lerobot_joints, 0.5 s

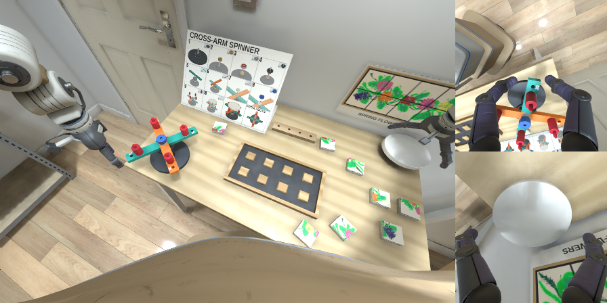R joints 92 59 -125 46 -57 11 59, 396 -688 73, 11 -23 -97, 91 42 0, 126, tips 0 -94 133, 0 93 134. L joints 107 44 -117 106 -72 7 11, 380 318 132, 0 0 -100, 77 64 0, 48, tips 0 32 146, 0 -32 147. Torso joints 531. Base. Camera 89 -6 586, 54 -3 -84, -6 -100 0
{"right_j1.pos": 92.5, "right_j2.pos": 59.1, "right_j3.pos": -125.3, "right_j4.pos": 45.8, "right_j5.pos": -56.6, "right_j6.pos": 10.9, "right_j7.pos": 59.2, "right_grip.pos": 100, "right_thumb_x.pos": 0.0, "right_thumb_y.pos": -94.0, "right_thumb_z.pos": 133.4, "right_index_x.pos": 0.0, "right_index_y.pos": 93.4, "right_index_z.pos": 134.1, "left_j1.pos": 107.1, "left_j2.pos": 43.5, "left_j3.pos": -116.7, "left_j4.pos": 106.3, "left_j5.pos": -71.9, "left_j6.pos": 6.7, "left_j7.pos": 11.0, "left_grip.pos": 38, "left_thumb_x.pos": 0.0, "left_thumb_y.pos": 32.2, "left_thumb_z.pos": 145.9, "left_index_x.pos": 0.0, "left_index_y.pos": -31.9, "left_index_z.pos": 146.8, "t1.pos": 530.8, "forward.pos": 0.0, "left.pos": 0.0, "turn_left.pos": 0.0}

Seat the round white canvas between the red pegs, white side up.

{"right_j1.pos": 84.8, "right_j2.pos": 56.1, "right_j3.pos": -124.2, "right_j4.pos": 40.4, "right_j5.pos": -51.4, "right_j6.pos": 13.5, "right_j7.pos": 60.5, "right_grip.pos": 100, "right_thumb_x.pos": 0.0, "right_thumb_y.pos": -94.2, "right_thumb_z.pos": 133.2, "right_index_x.pos": 0.0, "right_index_y.pos": 93.1, "right_index_z.pos": 134.1, "left_j1.pos": 107.1, "left_j2.pos": 43.6, "left_j3.pos": -116.7, "left_j4.pos": 106.4, "left_j5.pos": -71.9, "left_j6.pos": 6.6, "left_j7.pos": 11.0, "left_grip.pos": 38, "left_thumb_x.pos": 0.0, "left_thumb_y.pos": 32.4, "left_thumb_z.pos": 145.9, "left_index_x.pos": 0.0, "left_index_y.pos": -31.9, "left_index_z.pos": 146.7, "t1.pos": 530.7, "forward.pos": -0.1, "left.pos": -0.1, "turn_left.pos": 0.0}
